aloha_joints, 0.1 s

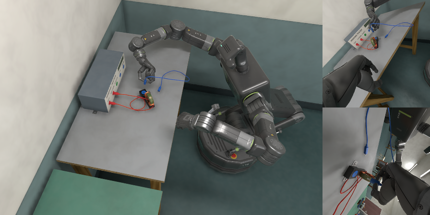R joints 129 37 -97 64 -20 80 21, 650 -99 923, 46 78 -42, -89 40 -22, 2, tips 18 34 106, 18 57 108, 6 45 62, -10 43 56, -22 42 51. L joints 156 60 -110 96 -48 74 160, 519 237 941, -9 -6 -99, -54 84 0, 12, tips 15 -28 124, 15 -66 126, 6 -44 74, -10 -40 66, -21 -39 60. Torso joints 71. Base. Camera 826 852 2056, -16 -55 -82, -96 27 1
[2.728, 1.047, -1.921, 1.678, -0.837, 1.288, 2.798, 0.13, 0.015, -0.028, 0.124, 0.015, -0.066, 0.126, 0.006, -0.044, 0.074, -0.010, -0.040, 0.066, -0.021, -0.039, 0.060, 2.244, 0.647, -1.701, 1.119, -0.341, 1.399, 0.358, 0.02, 0.018, 0.034, 0.106, 0.018, 0.057, 0.108, 0.006, 0.045, 0.062, -0.010, 0.043, 0.056, -0.022, 0.042, 0.051, 0.071, 0.000, 0.000, 0.000]

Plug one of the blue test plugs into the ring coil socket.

[2.729, 1.046, -1.920, 1.678, -0.837, 1.289, 2.799, 0.12, 0.015, -0.028, 0.124, 0.015, -0.066, 0.126, 0.006, -0.044, 0.074, -0.010, -0.040, 0.066, -0.021, -0.040, 0.059, 2.200, 0.673, -1.700, 1.160, -0.298, 1.290, 0.424, 0.00, 0.020, 0.054, 0.094, 0.023, 0.038, 0.095, 0.007, 0.045, 0.062, -0.010, 0.043, 0.056, -0.022, 0.042, 0.050, 0.071, 0.000, 0.000, 0.000]
